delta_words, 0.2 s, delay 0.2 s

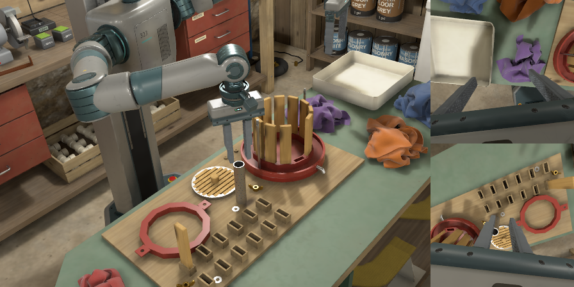R 0 723 956, 0 100 0, -97 0 -26, 34. L 369 710 1562, 0 100 0, -51 0 -86, 128. Base. Camera 967, -5 58 81, 100 9 0

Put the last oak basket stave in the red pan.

R left 81 down 9 near 89 ccw 20 L right 0 B500500500
